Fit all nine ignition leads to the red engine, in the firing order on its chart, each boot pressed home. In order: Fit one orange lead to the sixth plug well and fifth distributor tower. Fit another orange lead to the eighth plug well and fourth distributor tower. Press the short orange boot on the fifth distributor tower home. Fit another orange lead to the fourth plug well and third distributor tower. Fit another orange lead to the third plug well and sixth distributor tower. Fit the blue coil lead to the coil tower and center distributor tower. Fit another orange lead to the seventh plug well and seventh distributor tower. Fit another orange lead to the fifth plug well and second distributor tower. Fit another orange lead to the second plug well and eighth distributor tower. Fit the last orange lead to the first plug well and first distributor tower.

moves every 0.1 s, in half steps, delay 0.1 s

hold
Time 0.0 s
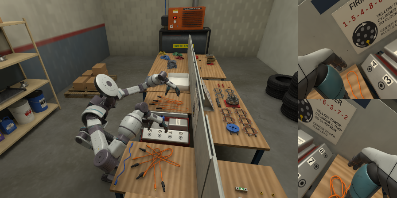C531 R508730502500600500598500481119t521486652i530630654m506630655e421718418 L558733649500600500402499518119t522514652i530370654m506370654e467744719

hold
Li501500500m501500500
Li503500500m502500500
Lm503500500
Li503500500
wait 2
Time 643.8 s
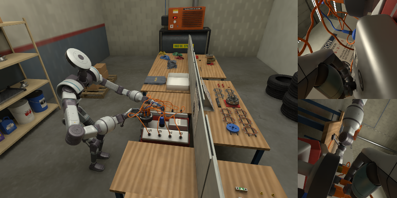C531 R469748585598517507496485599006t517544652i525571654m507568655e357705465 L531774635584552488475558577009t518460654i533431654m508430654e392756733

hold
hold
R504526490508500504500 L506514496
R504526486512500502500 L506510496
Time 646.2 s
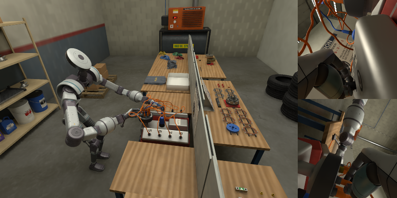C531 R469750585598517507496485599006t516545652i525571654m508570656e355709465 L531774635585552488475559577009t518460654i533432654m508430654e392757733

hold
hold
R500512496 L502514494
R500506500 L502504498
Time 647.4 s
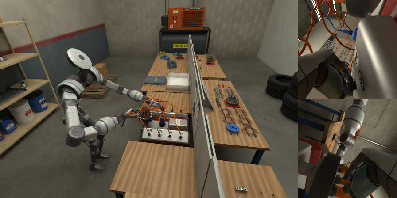C531 R469749585598518506496485599006t520544652i534571655m508570656e356708465 L531774635584553488474558577010t519461654i532431654m507430655e392755735

R466494497t501492501i500508500m501510499 L472482509t502509500i501484500m501485500
R452488498t501491501i500508500m500509499 L461474515t501512500i501482500m501485500
R446484498t501492501m500507500 L463474525i500490501m501491501
R446480498t500497500i500502500m500502500e473478483 L475478539t500504500i500497500m500498500
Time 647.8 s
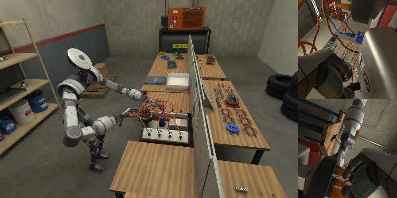C531 R461746584598518506496485599023t521537653i533580655m509580654e351706462 L524769638584553488474558577035t521469653i534414654m509414654e388753741

R444478498e467474481 L486480556500502500500
R444476496t500501500m500499500e463476483 L490476566500506498500i500501500
R446478496m500499500e464480485 L488464572500512496500
R464488499e478490491 L481458579500518496500
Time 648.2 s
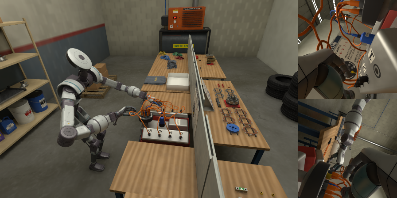C531 R449741584598518506496485599023t521536653i533580654m509580654e344700459 L521763651584552485478558578035t521470653i533414654m509414654e385744754

L479450587500524494500
L481452587502530494500
L485456582502536494500
L488464568504538496500
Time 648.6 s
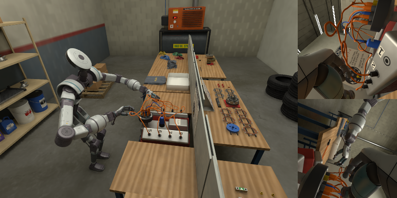C531 R448740584598518506496485599023t521537653i533580654m509579654e343700458 L517752668582548468498558582035t521470653i533414654m509414654e383720771

L490476552506538498500
L495486540508538500500
L499494534512538502500
L503500532514536504500
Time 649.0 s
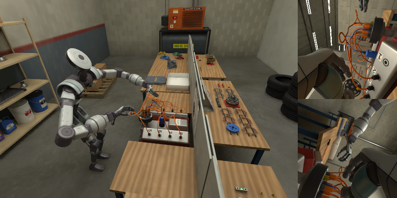C531 R448741584598518506496485599023t521537653i533580654m509579654e343700458 L514748677572549450521553582035t521470653i533414654m509414654e387706774

L503504532516536507500
L503510530518534507500
L505512530520534509500
L505514528520532511500
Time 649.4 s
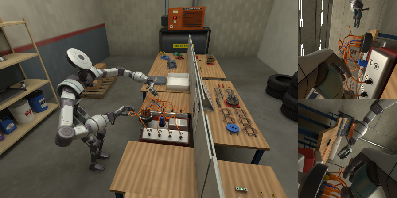C531 R448741584598518506496485599023t521537653i533580654m509579654e343700458 L514750683556558441539545580035t521470653i533414654m509414654e395701769

L507512528522530511500
L505512526524528513500
L505510524526526513500
L505510524530524515500
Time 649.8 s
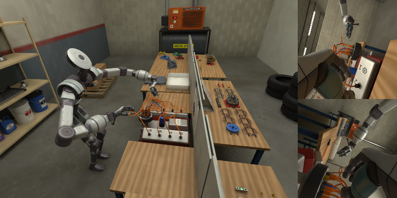C531 R448741584598518506496485599023t521537653i533580654m509579654e343700458 L514753689538571441552537577035t521470653i533414654m509414654e405698762

L505510522531522517500
L505510522531520517500
L505512520531518517500e552470450
L505510520533514517500
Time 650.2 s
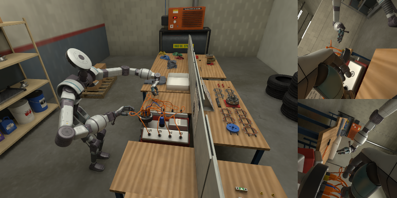C531 R448741584598518506496485599023t521537653i533580654m509579654e343700458 L514756695521585452559527576035t521470653i533414654m509414654e416693753

L505508518533512519500
L505510518535510519500
L505510518535508519500
L505510518535504519500
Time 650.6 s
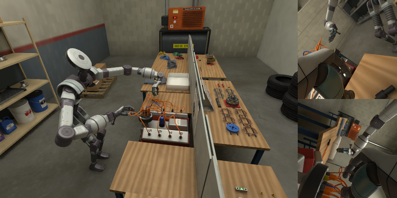C531 R448741584598518506496485599023t521537653i533580654m509579654e343700458 L514758700506596473562518576035t521470653i533414654m509414654e424688743

L503512516535502519500
L503514516535502519500
L506518514533500517500
L504532510526500513500
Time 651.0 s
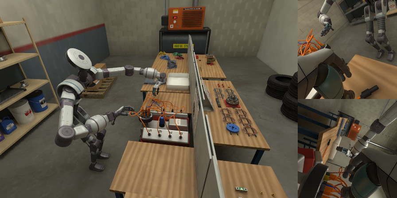C531 R448741584598518506496485599023t521537653i533580654m509579654e343700458 L514761705493600496561508579035t521470653i533414654m509414654e431687731

L502544504516500509500
L500534502
hold
hold
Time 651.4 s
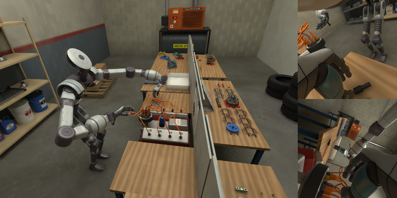C531 R448741584598518506496485599023t521537653i533580654m509579654e343700458 L514768707488599502561505579035t521470653i533414654m509414654e434690725

hold
hold
hold
L498532496t500497500i500503500m500503500
